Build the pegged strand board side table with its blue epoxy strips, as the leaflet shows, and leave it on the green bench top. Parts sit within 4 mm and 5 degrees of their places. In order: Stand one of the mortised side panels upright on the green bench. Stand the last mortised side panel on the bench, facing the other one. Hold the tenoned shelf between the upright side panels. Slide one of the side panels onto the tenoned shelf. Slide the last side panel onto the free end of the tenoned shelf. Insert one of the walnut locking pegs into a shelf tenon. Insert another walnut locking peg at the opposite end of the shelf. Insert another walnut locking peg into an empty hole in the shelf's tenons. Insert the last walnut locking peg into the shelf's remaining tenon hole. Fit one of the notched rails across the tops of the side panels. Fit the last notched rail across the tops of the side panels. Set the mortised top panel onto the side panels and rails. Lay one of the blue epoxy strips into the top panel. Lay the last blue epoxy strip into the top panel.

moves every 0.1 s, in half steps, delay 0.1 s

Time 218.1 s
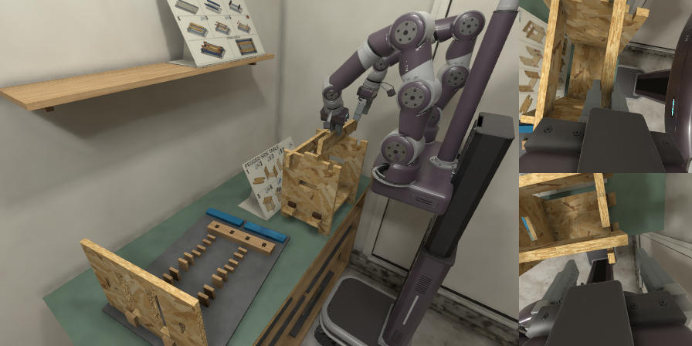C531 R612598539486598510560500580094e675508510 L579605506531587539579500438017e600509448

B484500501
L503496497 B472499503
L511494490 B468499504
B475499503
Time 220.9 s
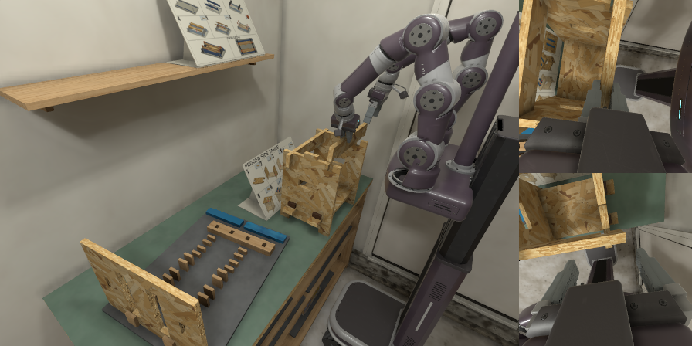C531 R621599533486598510560500580094e684508503 L589610499531587539579500438017e606510444

L504516499
L502514499
L500512498
L499510498502498499500
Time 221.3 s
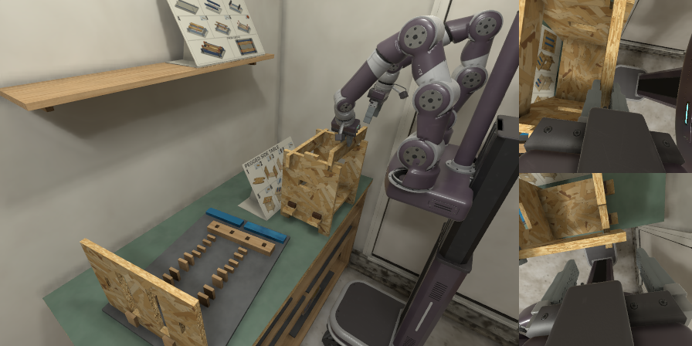C531 R621599533486598510560500580094e684508503 L589614499530587540579501438017e604511446

L499508498
hold
L499500496
L497498495500500500500
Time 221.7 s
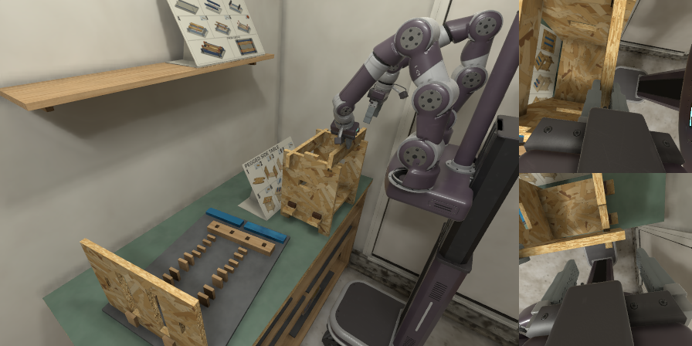C531 R621599533486598510560500580094e684508503 L589616499531586541579501439017e603512446

L497500495
R500498498 L499504496502500499500
L500506498
hold
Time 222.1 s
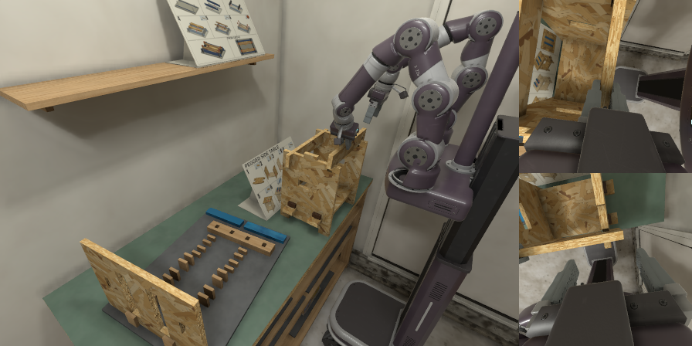C531 R621599533486598510560500580094e684508503 L589617499531585542579501439017e602512447

L502500499
hold
L500498498
hold
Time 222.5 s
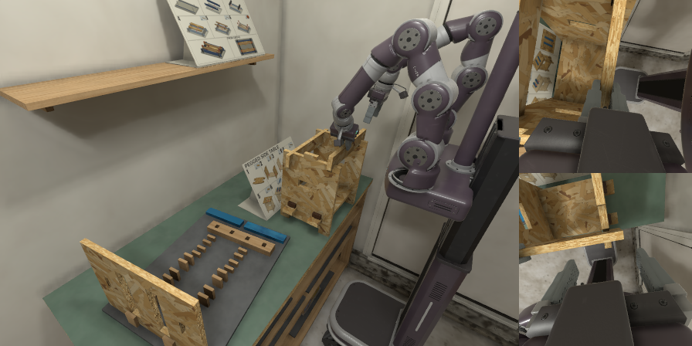C531 R621599533486598510560500580094e684508503 L589617499531585542579501439017e602512447

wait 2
L499498498500500498500
hold
L500498498
L500498498502500500500
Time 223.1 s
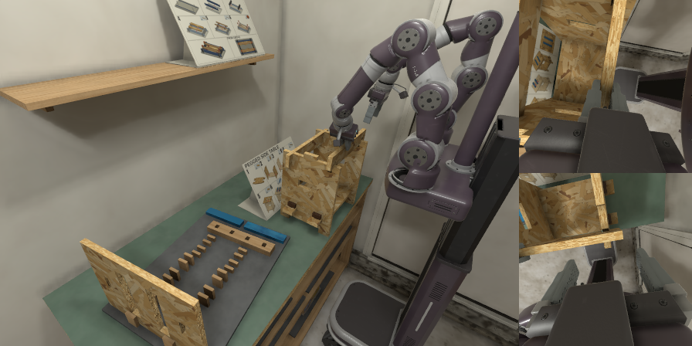C531 R621599533486598510560500580094e684508503 L588617499532585542579501439017e601513447

hold
L500504498
L502516499
L502522499
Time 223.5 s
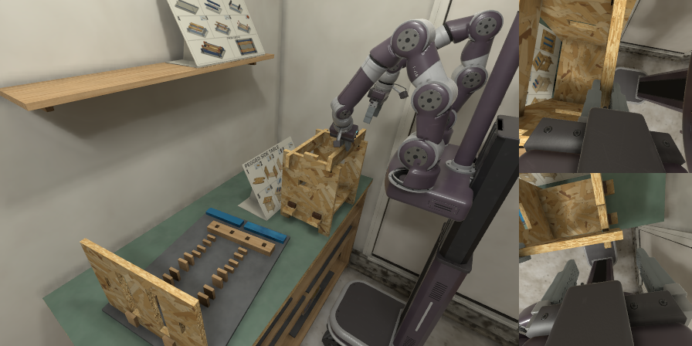C531 R622598533486598510560500580094e684508503 L589619499532585542579501439017e601513448

L500520498
L498514500
L498508500
L498504500
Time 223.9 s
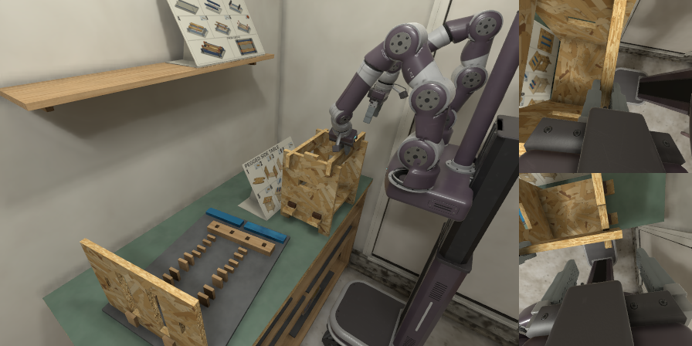C531 R621598533486598510560500580094e684508503 L589622499532584543579501439017e598515450

L498504501
L496506501
L493506502
L491506504
